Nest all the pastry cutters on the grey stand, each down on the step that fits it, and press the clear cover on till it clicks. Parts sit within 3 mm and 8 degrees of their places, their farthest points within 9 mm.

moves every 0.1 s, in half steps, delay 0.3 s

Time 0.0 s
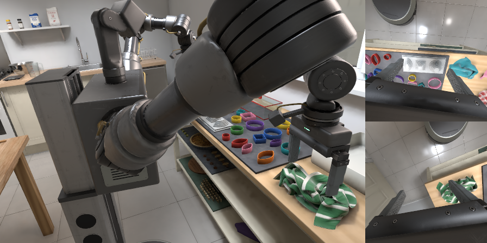C524 R563583351500600500482500598110e520504306 L504577560500600500482500598110e442498557

hold
R500496500 L500496500
R500488500e500490500 L500490500e500490500
R500478500e500478500 L500478500e500478500
R500466500e500466500 L498466500e500466502
R498458500e500458500 L498456500e500458500
R498448500e498452500 L500448500e500452496
R500446500e496452502 L500446500e500450494
R500454500e498456502 L500454500e500456498
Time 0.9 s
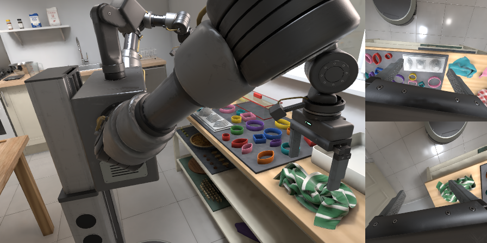C524 R563579351500600500482500598110e520500306 L505573560500600500481500598110e442494557

R500458500e500458500 L500458500e500458500
R500458500e500458500 L500458500e500458500
R500458500e500458500 L500458500e500458500
R500460500e502458500 L500460500e500458502
R500458500e502456500 L500458500e500456502
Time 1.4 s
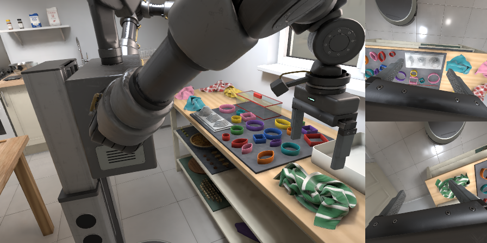C524 R562567351500600500482500598110e520488306 L504561560500600500482500598110e442482556

R500456500e500454500 L500456500e500454500
R500454500e498454500 L500454500e500454500
R500452500e500454500 L500452500e500454500
R500454498e500454500 L500452500e500454500
R500456498e500456500 L498456500e500456500
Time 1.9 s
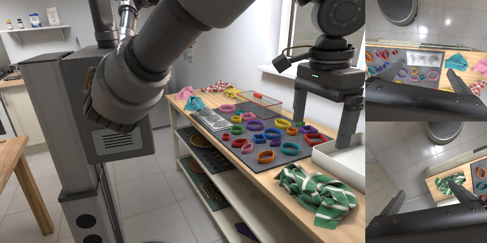C524 R563556351500600500482500598110e520477306 L505550560500600500481500598110e442471556

R500458500e500458500 L500458500e500458500
R500458500e502458500 L500460500e500458502
R500456500e502456500 L500458500e500456502
R500454500e500454500 L500454500e500454500
R498454500e500454500 L500454498e500454500
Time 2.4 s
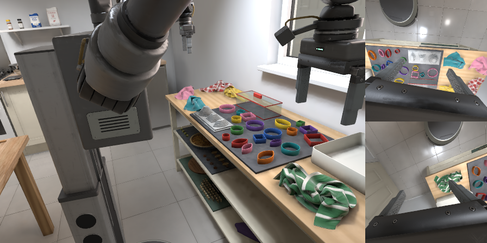C524 R563544351500600500482500598110e520466306 L504538560500600500482500598110e442460556

R498460500e502458498 L498460498e500458502
R500470500e504464498 L498470500e500464506
R500482500e504476498 L500482500e500478504
hold
hold
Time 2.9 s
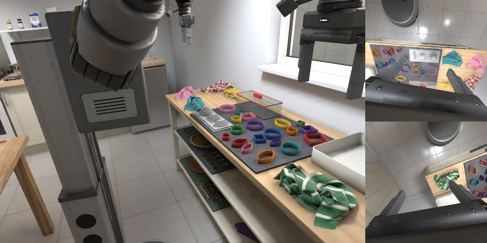C524 R563533351500600500482500598110e520454306 L504527560500600500481500598110e442448556

L500498500
hold
hold
hold
B500500504
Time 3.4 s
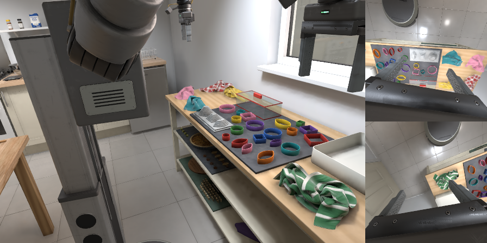C524 R563531351500600500482500598110e521452306 L505525560500600500482500598110e442446557

B501500515
B502500529
R500500504 L498500504 B503500542
R500498506 B504500553
R500498506 B504500562
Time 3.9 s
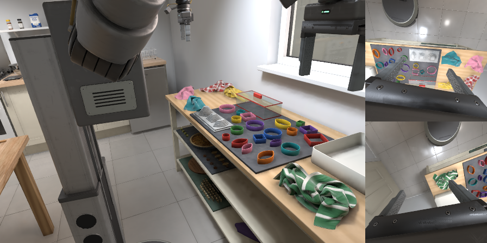C524 R564531353500600500480500598110e523452308 L502525561500600500480500598110e440446557

L496500502 B504500568
B505500572
B505500574
R500500500 B505500572
L500500500 B505500569
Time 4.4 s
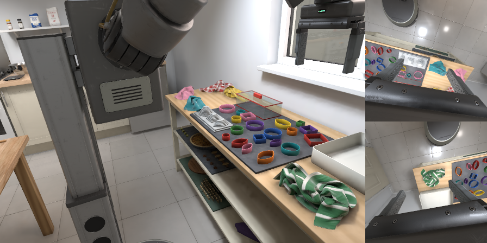C524 R577531382500600500460500592110e545452329 L473525573500600500460500592110e413446556

B504500563
B503500555
L500498498 B503500544
B503500532
R502500496 L504498498 B502500519
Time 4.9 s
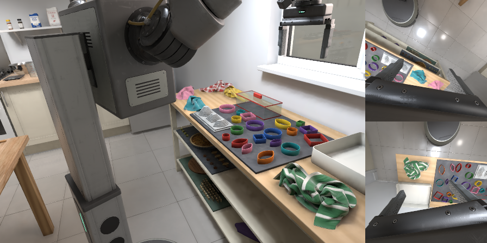C524 R583531422500600500437500578110e568452363 L432525578500600500437500578110e379446546

B502500509
R502500494 L506498498 B510500511
B523501525
R504502506 L502502506 B537501543
R506504518 B548502554
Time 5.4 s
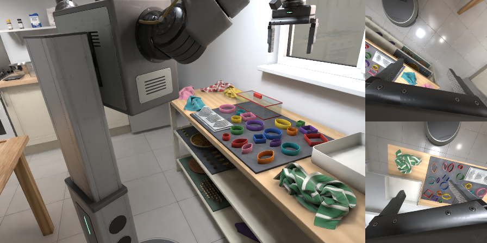C524 R583531439500600500429500571110e574452378 L416525578500600500429500570110e367446539

R504504520 L502510516 B556503562
B559504567
B557504564
B551503557
B543502547
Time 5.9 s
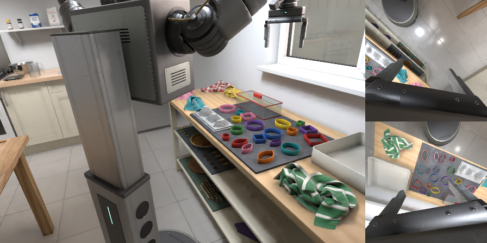C524 R592531478500600500418500558110e593452416 L405525587500600500418500558110e362446542

B531501534
R500498492 L500496494 B517501519
L502496494
R500496486
hold
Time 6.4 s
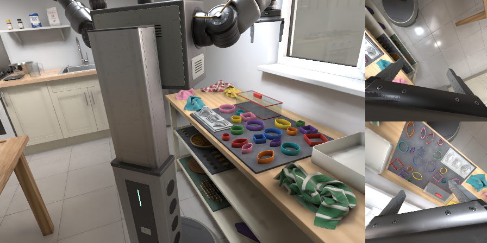C524 R594531528500600499409500540110e607452467 L388525598500600500408500540110e356446544

L500498498
hold
hold
hold
hold
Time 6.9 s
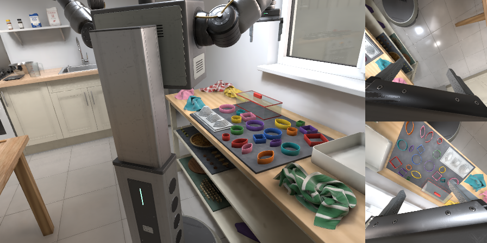C524 R594531528500600500408500540110e608452469 L388524596500600500408500539110e356446544

hold
R488508496500488500460
R476522500500476500460
R464544502500468500460
R456562500500464500500
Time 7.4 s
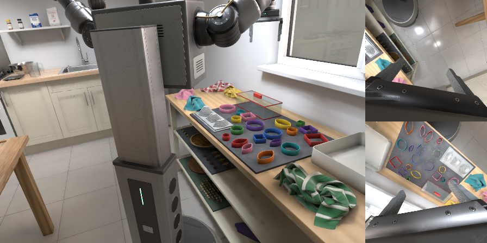C524 R594531529500600500408500540110e608452470 L388525597500600500408500539110e356446544

R450580494500460500460
R446590491500460500472
R446596489500460502500e516554550
R446598489500462502500
R448602486502464502500
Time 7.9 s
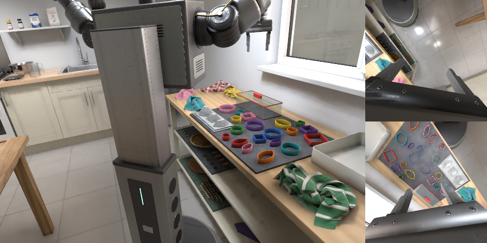C524 R585543529500600500401501513069e609456475 L388525598500600500408500539110e356446544

R448598484502464502500
R456586484500464500500
R466566486500464500500
R480538492500464500500e506544524
R492516496500462500500
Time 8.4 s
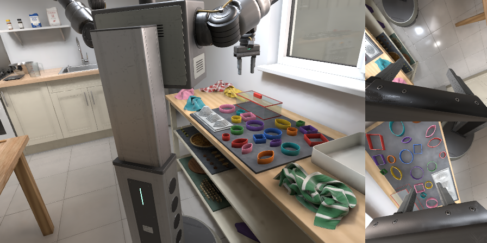C524 R571568526500600500402500480052e612470490 L388525598500600500408500539110e356446544

R498506496502462500500
R494514494502462502500
R478548488500462502500
R464580480500464500500
R456600474500466500500
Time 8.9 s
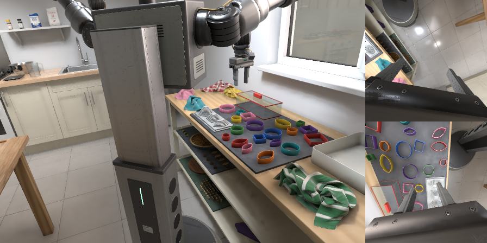C524 R566578524500600500414500449052e612479496 L388525598500600500408500539110e356446544

R454602472500466500500e473586564
R456602470500464500500
R458602466500462500500
R460602462500462500500e480630522
R462600464502462500500
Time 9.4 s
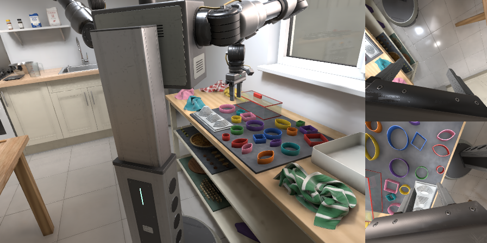C524 R558597519500600500434500425052e609495508 L388525598500600500408500539110e356446544

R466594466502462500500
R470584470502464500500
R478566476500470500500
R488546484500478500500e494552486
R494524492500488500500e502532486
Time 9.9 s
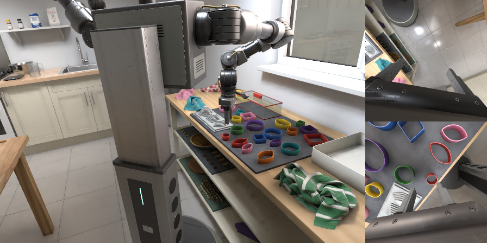C524 R548623510500600500463500407052e602525514 L388525598500600500408500539110e356446544

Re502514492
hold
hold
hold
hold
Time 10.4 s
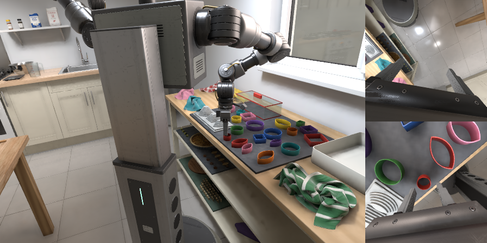C524 R545633507500600500479500402052e600537512 L388525598500600500408500539110e356445544

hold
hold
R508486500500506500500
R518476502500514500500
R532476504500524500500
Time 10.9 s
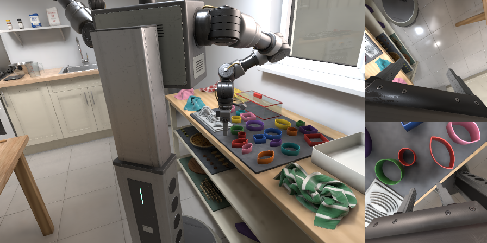C524 R545633507500600500479500402052e600536512 L388525598500600500408500539110e356446544

R544486506500532500500
R546496504500536500500
R542502504500536500500
R534504504500536500500
R530504504500536500500
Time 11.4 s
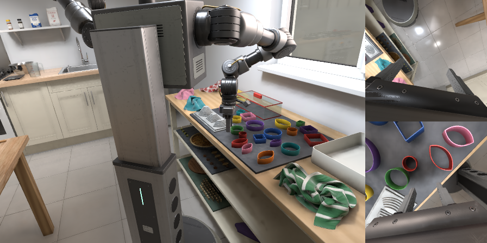C524 R550629507500600500464500407052e606532508 L387525598500600500408500539110e356446544

R536506504500536500500e526490466
R546510506502536500500e528490458
R542516506502532500500
R532518502500526500500
R516512500500516500500
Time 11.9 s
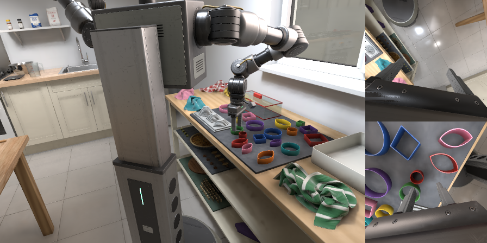C524 R560630508500600500437500423052e613530499 L388525598500600500408500539110e356446544

hold
R500500502
hold
R500500500
R500510500
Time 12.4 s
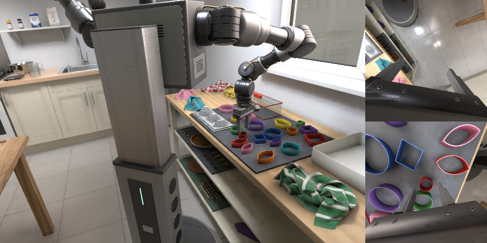C524 R567633509500600500423500436052e616530492 L388525598500600500408500539110e356446544

R500528500
R500540500
R500540500
R500528500
hold
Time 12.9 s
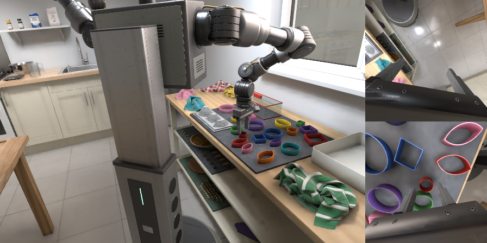C524 R567636509500600501423500436052e616532492 L388525598500600500408500539110e356446544

R500502498
R500500500500500500500
R500500500498500500482
hold
R500500500
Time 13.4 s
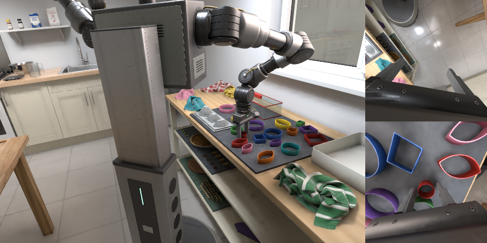C524 R567641509500600500423500436052e615536492 L388525598500600500408500539110e356446544

hold
hold
hold
R500494500500500500494
R500480500
R500458502500498500500
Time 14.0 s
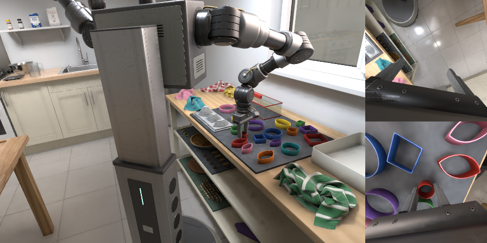C524 R567641509500600500423500436038e614536492 L388525598500600500408500539110e356446544

R496434504500496500500e508450514
R492414514500492500500e506434524
R486400528500484500500e494424538
R478402546500476500500
R471416564498470500500
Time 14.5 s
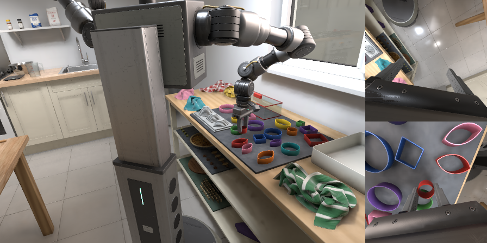C524 R566631510500600500424500435038e616530493 L388525598500600500408500539110e356446544

R463436580498468500500
R455458592500466500500
R453480598500464500500
R453494596500464500500
R457504590500462500500e441492563
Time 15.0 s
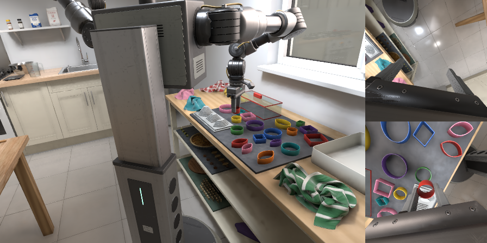C524 R559611525500600500441500419038e611513506 L388525598500600500408500539110e356446544

R461506582502462500500
R465506578502460500500
R463506576502462500500
R461508580502462500500
R459510586502464500500
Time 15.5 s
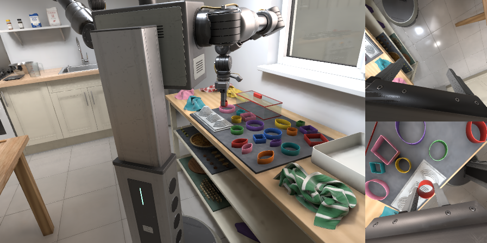C524 R548610548500600499471499404038e596510522 L388525598500600500408500539110e356446544

R455510594500464500500
R453512598500464500500e406504551
R453514598502462500500e402506545
R457518592502462500500e400514539
R465520574502466500500e412516529
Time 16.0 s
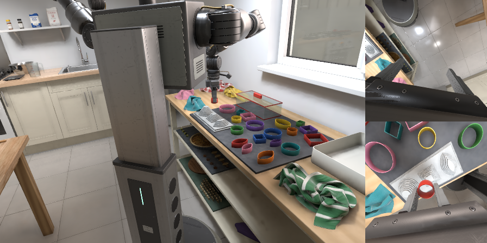C524 R537612570500600499504499400038e579512534 L388525598500600500408500539110e356446544

R476520552502472500500
R488516528502482500500
R498508510502492500500
hold
hold
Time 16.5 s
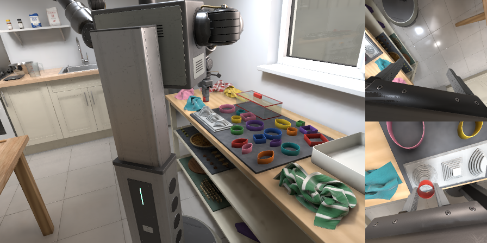C524 R528617589500600499532499405038e556514543 L387525598500600500408500539110e356446544

hold
R500514498498500496500
R500530498498500494500
R498538498
R500536500
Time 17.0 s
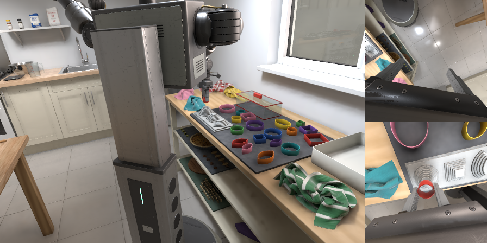C524 R528618589500600500534500406038e555515543 L388525598500600500408500539110e356446544

R500530498e496530494
R500522500e498528494
R500512498e502516494
hold
hold
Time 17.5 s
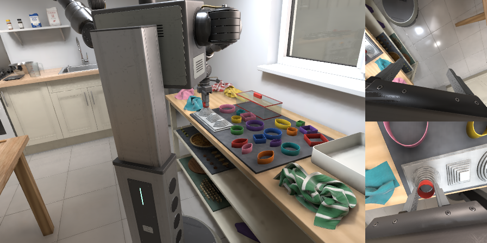C524 R528626589502600499534499406038e550522543 L388525598500600500408500539110e356446544

hold
R500500500500500500510
R500500500500500500505
hold
hold
hold
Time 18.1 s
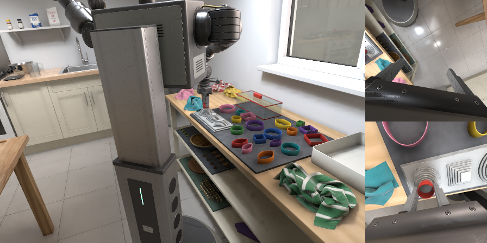C524 R528627589502600500534499406042e551524543 L388525598500600500408500539110e356445544

hold
R502490500
R502470500
R514450490500498500500
R534436472
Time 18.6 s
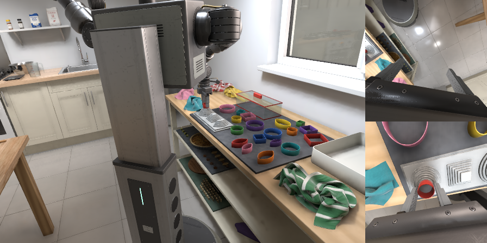C524 R528627589502600500534499406043e551524543 L388525598500600500408500539110e356445544

R560442453500496500518
R577462437500494502500
R589486429500492502500
R593502427498492502500
R593512425498494500500e592490449
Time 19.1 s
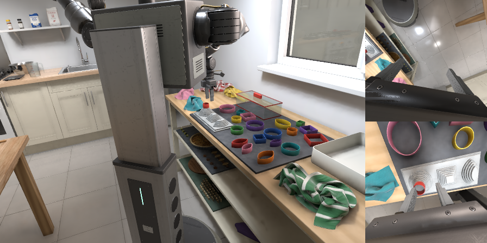C524 R536614583502600500536499407055e563514541 L387525598500600500408500539110e356445544

R591516425498494500500
R591516427500494500500
R593518427500494500500
R593520425500492500500
R591520425500492502500e577518417
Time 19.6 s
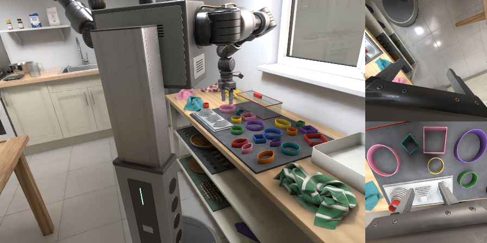C524 R560616564502600500542499409061e589510528 L388525598500600500408500539110e356446544

R591518427500494502500
R591518427498494500500
R591518427500492500500e557520409
R591518427500492500500
R593520425500494500500
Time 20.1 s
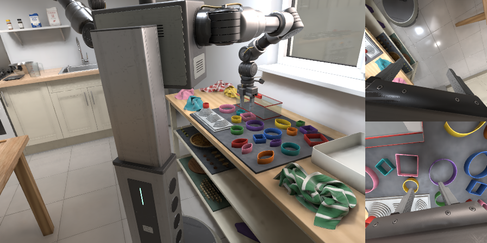C524 R583621545501600500547500412061e609513508 L388525598500600500408500539110e356446544

R593518427500494500500e539512406
R591520427500494500500e533516406
R591520427500494500500
R589522429500494500500
R583526433500494500500
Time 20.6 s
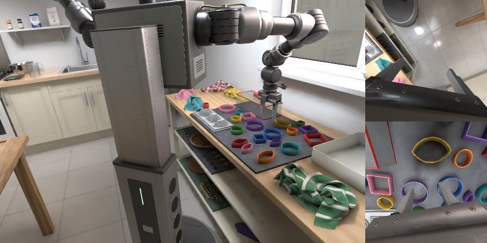C524 R606625527500600500553500415061e622516485 L388525598500600500408500539110e356446544

R567526445500494500500
R548526462
R526518480e502516482
Re500512490
hold
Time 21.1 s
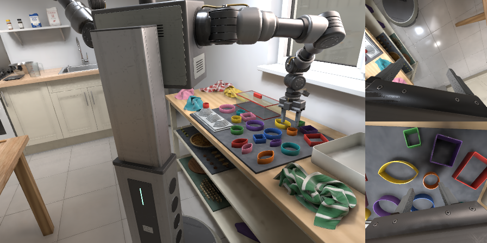C524 R627632511500600500557500418061e626519467 L388525598500600500408500539110e356446544

hold
hold
R498518498
R498536498
R498542498
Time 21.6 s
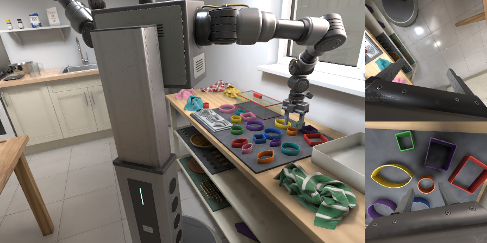C524 R629633509500600500557500418061e626521465 L388525598500600500408500539110e356445544

R498536500
R500520500
hold
R500500500
R498500500500500500482
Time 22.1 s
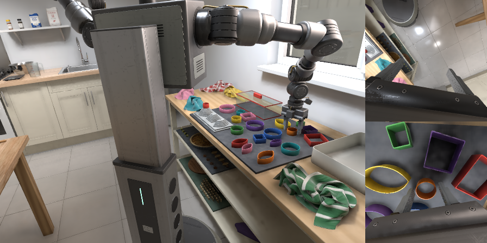C524 R628641509500600500557500418061e625526467 L388525598500600500408500539110e356445544

hold
R500500500
hold
hold
hold
R500498500500500500494
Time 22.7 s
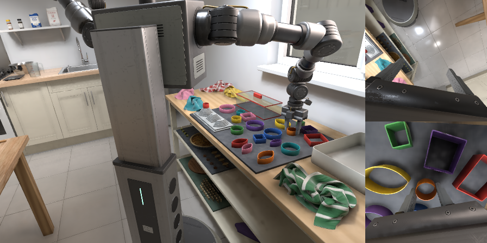C524 R628642509500600500557500418047e625526468 L388525598500600500408500539110e356445544

R498488502
R492474506
R474460522500502500500
R450452540500504500500
R429456557500504500500
R417464567500506500500
R413472573500506500500e483494572
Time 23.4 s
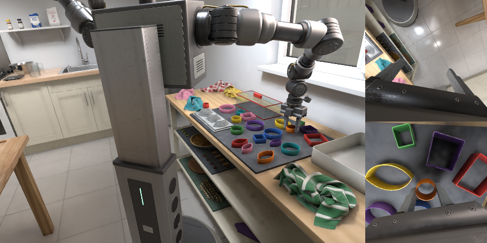C524 R626637511500600500557500418047e626524467 L388525598500600500408500539110e356445544

R411478573500506502500e477496580
R409482571500506502500
R409482571500508500500
R409484573500508500500
R409484573500506500500
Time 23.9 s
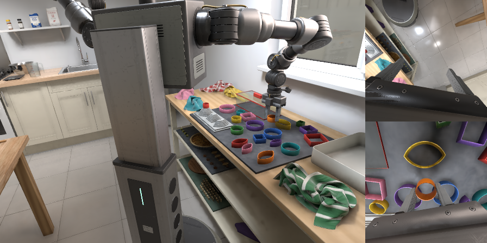C524 R606628527500600500553500415047e622522481 L388525598500600500408500539110e356446544

R411484573500506500500
R409484573500506500500e443498587
R411484571500506500500
R411482571500506500500
R411482573500508500500
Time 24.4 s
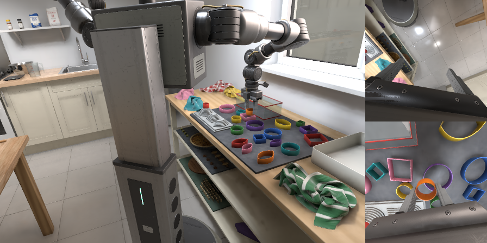C524 R583624545500600500547500412047e612523502 L388525598500600500408500539110e356445544

R409482573500508500500
R409484573500506500500
R409484573500506500500
R411484573502506500500
R411486573502506500500
